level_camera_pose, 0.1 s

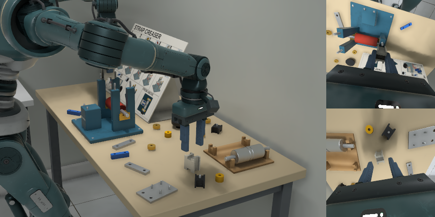R 83 496 1055, 1 100 0, -74 1 -67, 44. L -178 389 1405, -1 100 0, -47 0 88, 25. Base. Camera 576, 0 35 94, 100 -1 0
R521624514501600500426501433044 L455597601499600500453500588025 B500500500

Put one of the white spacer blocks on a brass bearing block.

L455598601499600500453500588017
